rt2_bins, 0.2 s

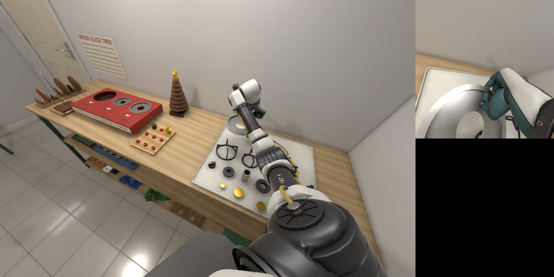R 456 -624 141, -1 8 -100, 0 -100 -8, 0, tips 18 40 104, 19 53 109, 7 45 63, -10 43 56, -22 42 51. Base. Head -36 41. Camera 91 -55 611, 57 -43 -70, -58 -81 3

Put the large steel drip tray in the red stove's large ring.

0 149 150 128 128 128 157 255 128 128 128 128 128 128 128 128 128 128 128 128 128 128 128 128 128 128 128 128
